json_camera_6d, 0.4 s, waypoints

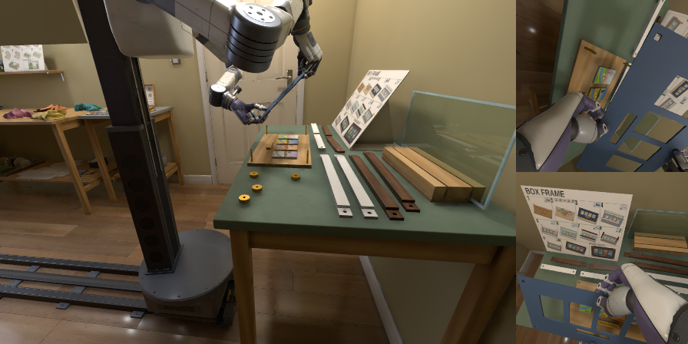R 155 -348 818, -22 50 84, 87 49 -6, 0, tips 14 42 124, 22 54 125, 6 53 125, -10 43 56, -22 42 51. L 29 -237 895, 77 2 -64, -37 -80 -47, 0, tips 15 -43 124, 23 -55 125, 7 -56 126, -10 -41 57, -22 -41 52. Base. Camera 1078, -3 -92 -40
{"right": {"position": [0.155, -0.348, 0.818], "rotation": [0.445, -0.711, 0.544, 0.867, 0.495, -0.063], "gripper": 0.000, "thumb": [0.014, 0.042, 0.124], "index": [0.022, 0.054, 0.125], "middle": [0.006, 0.053, 0.125], "ring": [-0.010, 0.043, 0.056], "little": [-0.022, 0.042, 0.051]}, "left": {"position": [0.029, -0.237, 0.895], "rotation": [0.525, -0.595, 0.608, -0.368, -0.803, -0.469], "gripper": 0.000, "thumb": [0.015, -0.043, 0.124], "index": [0.023, -0.055, 0.125], "middle": [0.007, -0.056, 0.126], "ring": [-0.010, -0.041, 0.057], "little": [-0.022, -0.041, 0.052]}, "base": [0.000, 0.000, 0.000]}

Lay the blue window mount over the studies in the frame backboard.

{"right": {"position": [0.170, -0.281, 0.822], "rotation": [0.548, -0.626, 0.555, 0.759, 0.651, -0.017], "gripper": 0.000, "thumb": [0.017, 0.081, 0.101], "index": [0.019, 0.033, 0.114], "middle": [0.004, 0.031, 0.110], "ring": [-0.011, 0.042, 0.056], "little": [-0.022, 0.042, 0.051]}, "left": {"position": [0.013, -0.213, 0.889], "rotation": [0.587, -0.499, 0.637, -0.084, -0.820, -0.566], "gripper": 0.000, "thumb": [0.022, -0.083, 0.098], "index": [0.019, -0.034, 0.115], "middle": [0.004, -0.031, 0.111], "ring": [-0.010, -0.042, 0.056], "little": [-0.022, -0.042, 0.051]}, "base": [0.000, 0.000, 0.000]}
